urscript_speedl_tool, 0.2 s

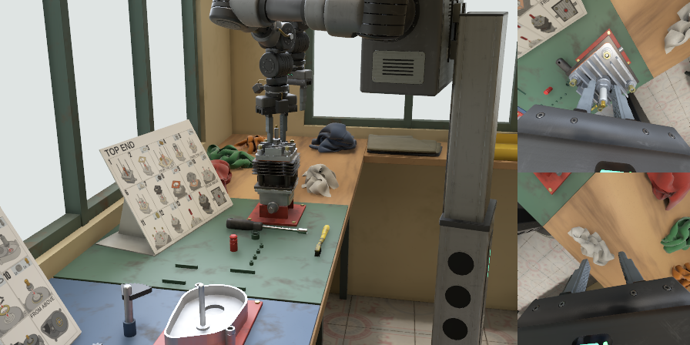R 114 352 1996, 0 100 0, -80 0 59, 52. L 46 390 1700, 0 100 0, 90 0 43, 30. Base. Camera 1435, 0 28 96, 100 1 0

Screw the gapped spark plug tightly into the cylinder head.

speedl(in_tool([0.000, 0.000, 0.000, 0.00, 0.00, 0.00]), a=5) # right
rq_move(134) # right
speedl(in_tool([-0.003, 0.002, 0.001, 0.02, -0.01, -2.03]), a=5) # left
rq_move(186) # left
set_base([0.000, 0.000, 0.00])
